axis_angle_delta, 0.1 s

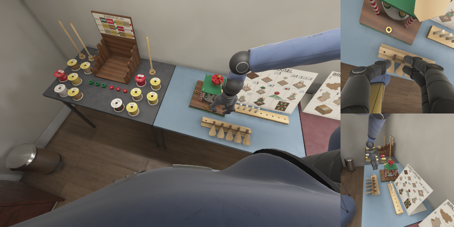R 514 -366 179, 7 -10 -99, -14 -99 9, 29, tips 0 -27 177, 15 25 178, -15 25 178. Base. Camera 120 -17 929, 48 -6 -88, -12 -99 0

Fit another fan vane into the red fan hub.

position: -2.0 0.5 -4.5; rotation: 0.08 -0.08 -0.99 6.0; gripper: 3.0; thumb: 0.0 0.0 0.0; index: 0.0 0.0 0.0; middle: 0.0 0.0 0.0
base: 0.0 0.0 0.0
